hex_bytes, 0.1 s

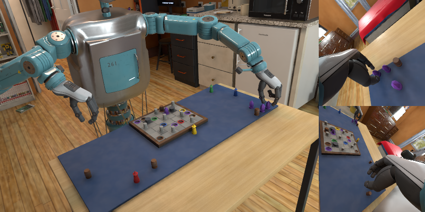R -280 394 688, 0 100 0, 96 0 -28, 21, tips 15 29 124, 24 65 125, 6 65 125. L 403 522 911, 0 100 0, -72 0 70, 13, tips 15 -27 124, 16 -67 125, 6 -43 74. Base. Camera 1341, -5 48 88, 99 11 0

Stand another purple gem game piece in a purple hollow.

800800800800800800CA78008008008008008008008008007FF801808800800800DC9800800800800800800800800800800800800
